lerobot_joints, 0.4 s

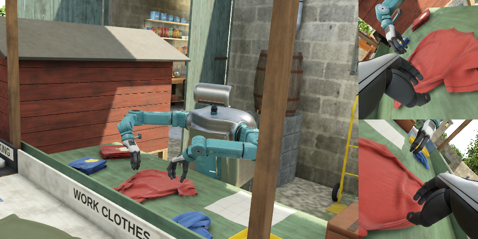R joints 104 45 -88 93 113 -50 -35, 585 -116 86, 6 15 -99, 28 95 16, 30, tips 15 25 124, 21 70 125, 4 69 125. L joints 109 51 -90 96 120 -61 -45, 540 158 102, 2 -7 -100, -10 99 -8, 33, tips 15 -23 124, 21 -71 126, 4 -71 125. Torso joints 167. Base. Camera 1670 1305 718, -68 -70 -20, -72 69 6
{"right_j1.pos": 103.8, "right_j2.pos": 45.2, "right_j3.pos": -88.2, "right_j4.pos": 92.6, "right_j5.pos": 112.5, "right_j6.pos": -49.6, "right_j7.pos": -34.9, "right_grip.pos": 31, "right_thumb_x.pos": 14.5, "right_thumb_y.pos": 24.5, "right_thumb_z.pos": 124.3, "right_index_x.pos": 21.0, "right_index_y.pos": 69.8, "right_index_z.pos": 125.4, "right_middle_x.pos": 3.8, "right_middle_y.pos": 69.2, "right_middle_z.pos": 125.5, "left_j1.pos": 108.8, "left_j2.pos": 50.8, "left_j3.pos": -90.1, "left_j4.pos": 96.4, "left_j5.pos": 120.3, "left_j6.pos": -60.7, "left_j7.pos": -45.4, "left_grip.pos": 34, "left_thumb_x.pos": 15.1, "left_thumb_y.pos": -22.9, "left_thumb_z.pos": 124.5, "left_index_x.pos": 21.4, "left_index_y.pos": -70.7, "left_index_z.pos": 125.6, "left_middle_x.pos": 4.0, "left_middle_y.pos": -71.1, "left_middle_z.pos": 125.3, "t1.pos": 167.1, "forward.pos": 0.0, "left.pos": 0.0, "turn_left.pos": 0.0}

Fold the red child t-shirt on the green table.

{"right_j1.pos": 103.9, "right_j2.pos": 55.2, "right_j3.pos": -87.9, "right_j4.pos": 105.0, "right_j5.pos": 114.9, "right_j6.pos": -53.1, "right_j7.pos": -38.9, "right_grip.pos": 32, "right_thumb_x.pos": 15.5, "right_thumb_y.pos": 23.6, "right_thumb_z.pos": 124.3, "right_index_x.pos": 21.0, "right_index_y.pos": 70.0, "right_index_z.pos": 125.4, "right_middle_x.pos": 3.8, "right_middle_y.pos": 70.2, "right_middle_z.pos": 125.5, "left_j1.pos": 107.9, "left_j2.pos": 56.9, "left_j3.pos": -89.4, "left_j4.pos": 106.4, "left_j5.pos": 119.7, "left_j6.pos": -61.1, "left_j7.pos": -44.9, "left_grip.pos": 35, "left_thumb_x.pos": 14.7, "left_thumb_y.pos": -22.2, "left_thumb_z.pos": 124.4, "left_index_x.pos": 21.4, "left_index_y.pos": -69.9, "left_index_z.pos": 125.5, "left_middle_x.pos": 4.0, "left_middle_y.pos": -71.2, "left_middle_z.pos": 125.3, "t1.pos": 166.7, "forward.pos": 0.1, "left.pos": 0.0, "turn_left.pos": 0.0}
